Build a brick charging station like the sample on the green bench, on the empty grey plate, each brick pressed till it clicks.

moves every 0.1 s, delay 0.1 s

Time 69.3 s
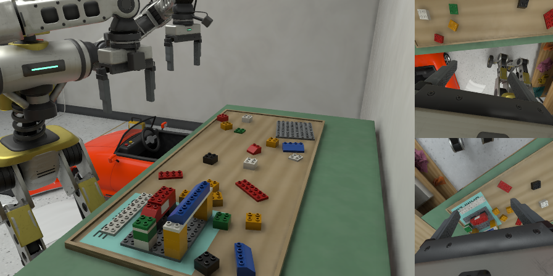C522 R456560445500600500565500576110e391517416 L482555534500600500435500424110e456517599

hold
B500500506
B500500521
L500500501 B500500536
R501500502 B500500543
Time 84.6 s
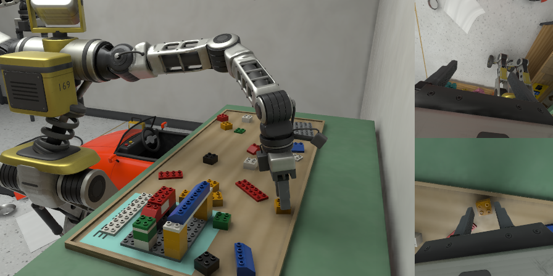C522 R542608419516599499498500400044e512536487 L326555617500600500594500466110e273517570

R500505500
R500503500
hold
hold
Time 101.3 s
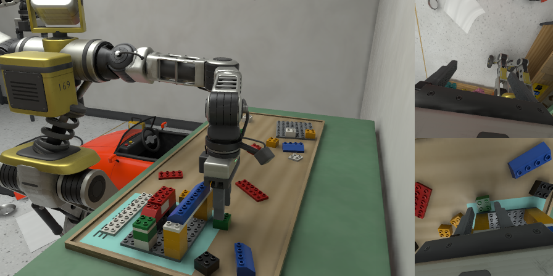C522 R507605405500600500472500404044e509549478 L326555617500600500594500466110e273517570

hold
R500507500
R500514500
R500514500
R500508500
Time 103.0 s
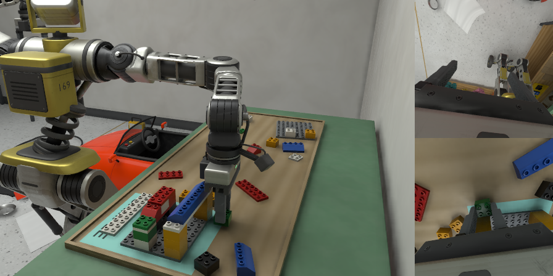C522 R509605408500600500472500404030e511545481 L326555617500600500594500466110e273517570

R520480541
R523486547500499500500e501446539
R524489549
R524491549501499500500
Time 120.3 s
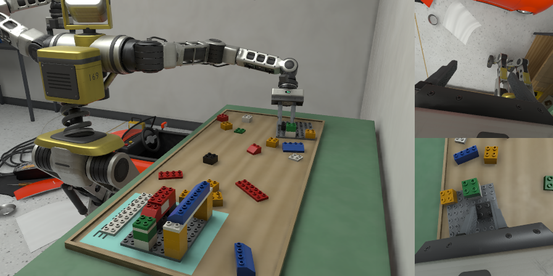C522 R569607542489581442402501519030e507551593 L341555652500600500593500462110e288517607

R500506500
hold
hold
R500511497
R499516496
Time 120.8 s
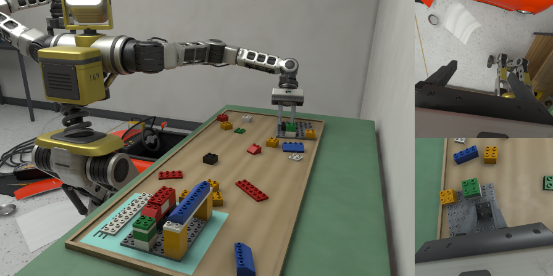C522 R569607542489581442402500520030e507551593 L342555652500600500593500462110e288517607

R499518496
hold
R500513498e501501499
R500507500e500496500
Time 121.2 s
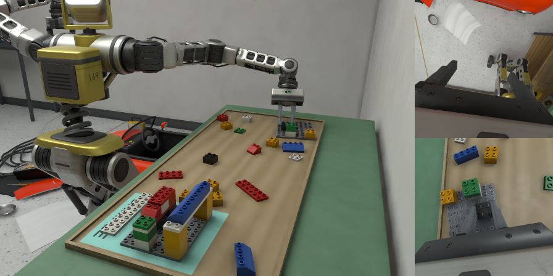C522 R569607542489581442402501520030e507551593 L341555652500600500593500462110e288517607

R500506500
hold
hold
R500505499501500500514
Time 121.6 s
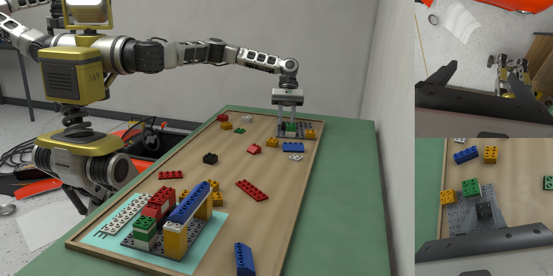C522 R569607542489581442402500520030e507550593 L342555652500600500593500462110e288517607

hold
hold
R500501500
R500498501501500500500
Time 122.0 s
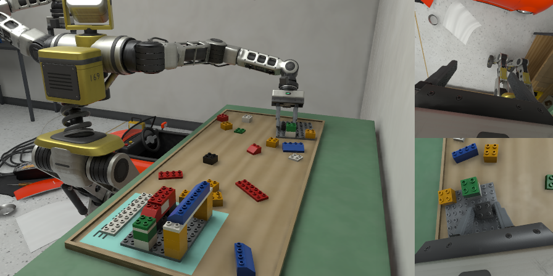C522 R569609542488581443402500520044e507550593 L342555652500600500593500462110e288517607

R500487500502500500500
R500476500504501499500
R500479501514500497500
R500489501524500495500
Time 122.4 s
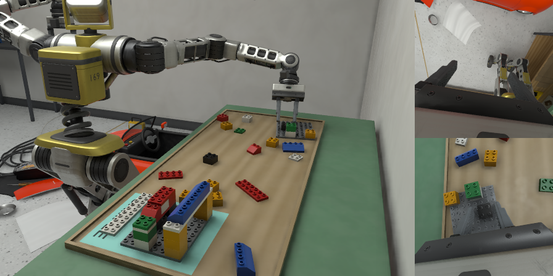C522 R569601542490586451402500520044e507542593 L342555652500600500593500462110e288517607

R501498501529500494500
R501502502530500494500
R501505502526500495500
R500507501520500496460
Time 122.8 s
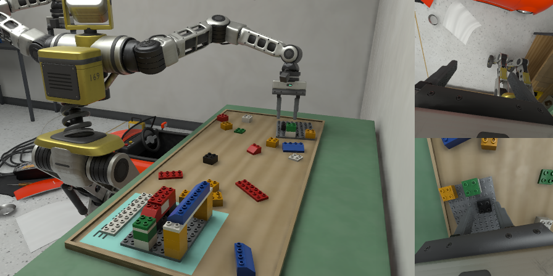C522 R569602543498599490402500520044e511526584 L342555652500600500593500462110e288517607

R500506501511500498460
R500502501504500499468
hold
R500500500
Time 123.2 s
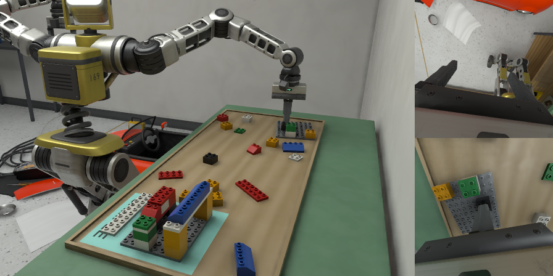C522 R569603543500600500402500520000e512523581 L342555652500600500593500462110e288517607

R500503500
R500506500
R500509500
R500511500
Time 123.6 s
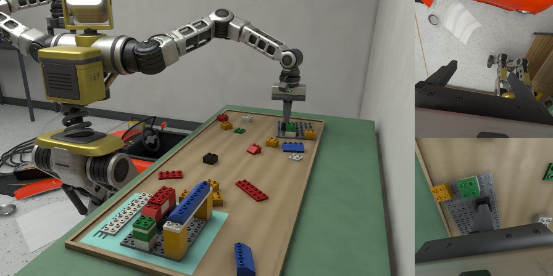C522 R569605543500600500402500520000e513524581 L342555652500600500593500462110e288517607

R501514500
R500519500
R500521500
hold
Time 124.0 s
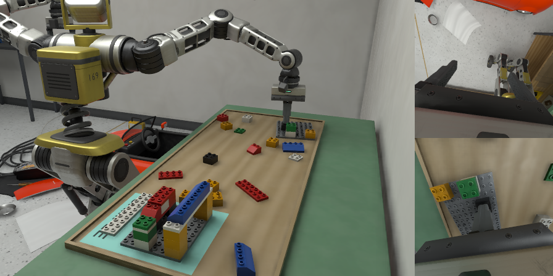C522 R569605543501600499402502520000e513525581 L341555652500600500593500462110e288517607

R500514500
R500506500
R500502500
R500498500501500500540
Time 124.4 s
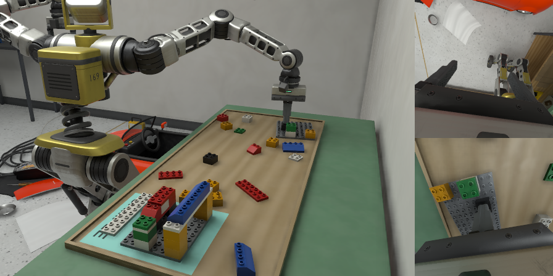C522 R569605543500600500402500520000e513525581 L342555652500600500593500462110e288517607

R501494500500500500540
R501491500500500500534
R500493501e498493499
R500497500
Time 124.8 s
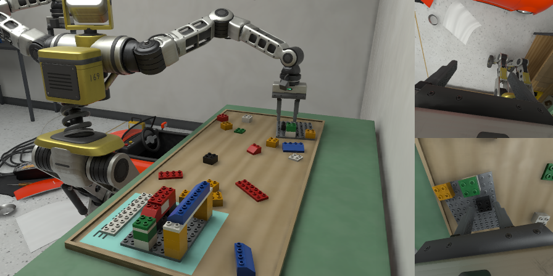C522 R569602543500600500402500520044e512523580 L342555652500600500593500462110e288517607

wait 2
R500500500
hold
R500500500499500500500
R500501499492500501500
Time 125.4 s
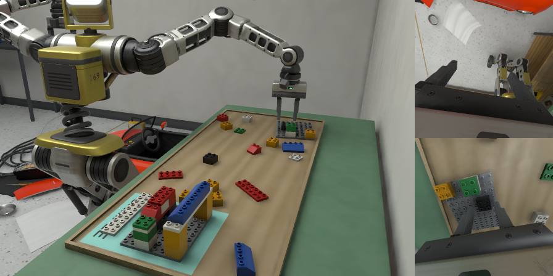C522 R569602543500600500402500520044e512522580 L342555652500600500593500462110e288517607

R500501499485500503500
R499501499478500505500
R499500499474500505500
R499501499473500505500
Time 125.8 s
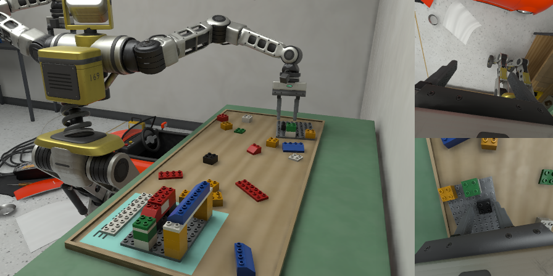C522 R569602542494595471402500520044e509533589 L342555652500600500593500462110e288517607

R500502499474500505500
R500508499480500504500
R500513499488500503500
R500513499495500501500
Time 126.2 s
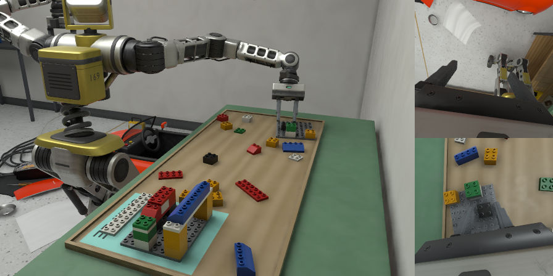C522 R569605542488582444402500520044e507547593 L342555652500600500593500462110e288517607

R500509499498500500500
R500504500
R500502501
hold
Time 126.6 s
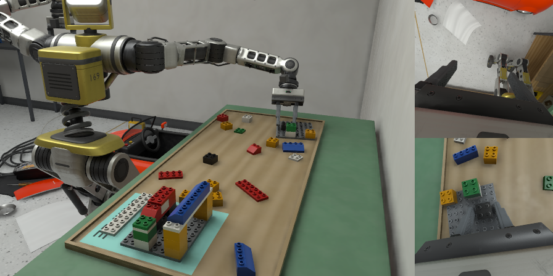C522 R569607542488581443402500520044e507549593 L342555652500600500593500462110e288517607

R500500500501500500460
R500500500500500500460
R500500500500500500460
hold
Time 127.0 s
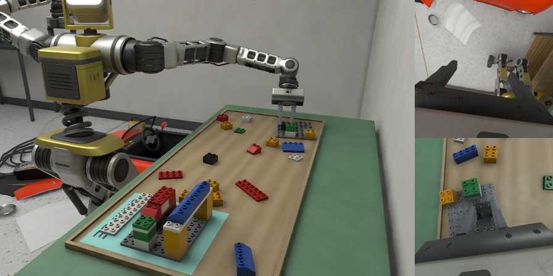C522 R569607542488581443402500520030e507549593 L342555652500600500593500462110e288517607

hold
hold
R500508497
R499516495
R499516495
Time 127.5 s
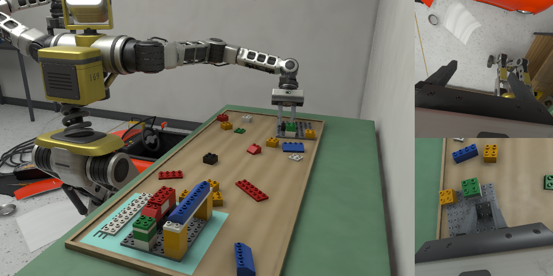C522 R569608542489582443402501520030e507550593 L342555652500600500593500462110e288517607

hold
R500508497
R500503499
R500501499
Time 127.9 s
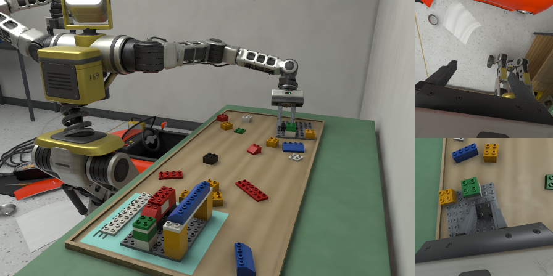C522 R569608542489581443402501520030e507550593 L342555652500600500593500462110e288517607

hold
hold
R500501499500500501514
hold
hold
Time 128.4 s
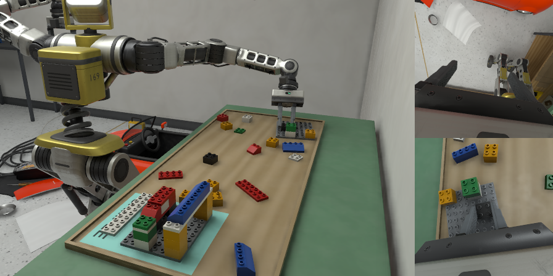C522 R569608542489581443402500520032e507550593 L342555652500600500593500462110e288517607

hold
R500498500
R498486500501497500500
R495474501503491500500e487474511
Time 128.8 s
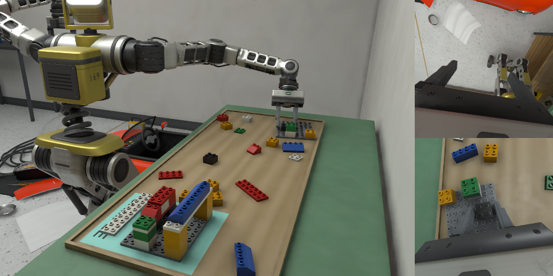C522 R569608541488581443402500520044e507549593 L342555652500600500593500462110e288517607

R487477504506480499500e475466520
R481487504508471500500
R477494505508467501500
R476497505508466502500
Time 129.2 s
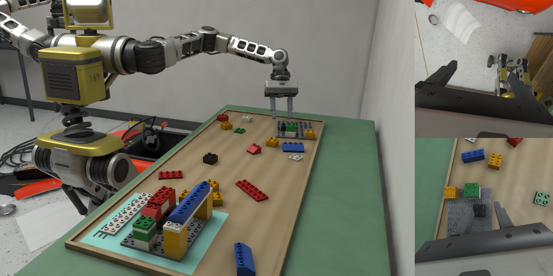C522 R563600543506587450401500487044e495533601 L342555652500600500593500462110e288517607

R475498506508465503500
R475499506508465505500
R474500506508465506500e491441473
R474501506507465507500e496441462
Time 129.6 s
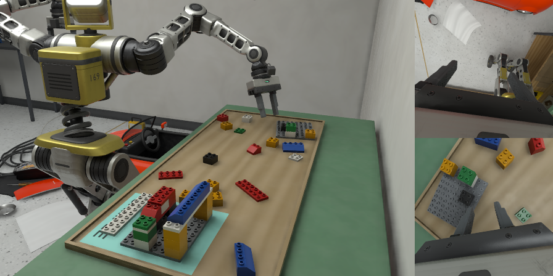C522 R552599546523592469419500441044e487511596 L342555652500600500593500462110e288517607

R473501506506465507500e499447456
R472501507505465508500e500456453
R472502506504465509500e501464454
R471502506503465509500e501473458
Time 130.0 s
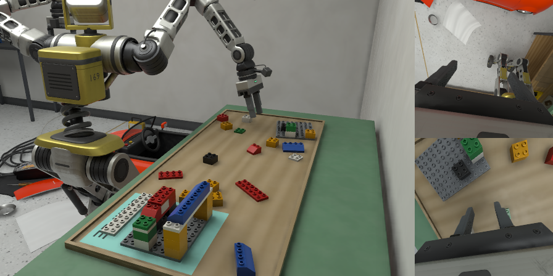C522 R541599549523597490459500409044e487491577 L342555652500600500593500462110e288517607

R471503505502466509500e501480466
R471503504500466509500e500487473
R471505504499465510500e500492481
R471506503498466510500
